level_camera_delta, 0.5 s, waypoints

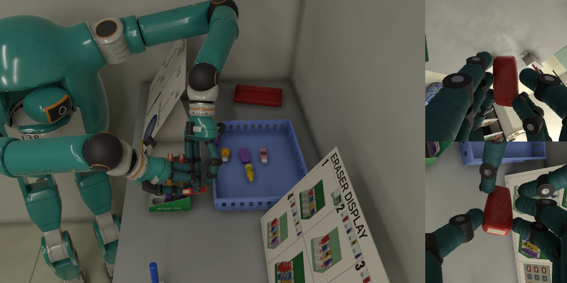R -49 670 622, 63 72 29, 77 -63 -8, 27, tips 0 -20 146, 12 26 146, -12 22 145. L -23 680 665, -4 82 -58, 71 -39 -59, 26, tips 0 32 144, 12 -13 156, -12 -9 155. Base. Camera 862, 1 65 76, 100 -2 0

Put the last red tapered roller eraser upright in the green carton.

R434518571446446484485t500505499i500500500m500493498 L524512631524527484499t500500500i500500500m500501500 B500500500
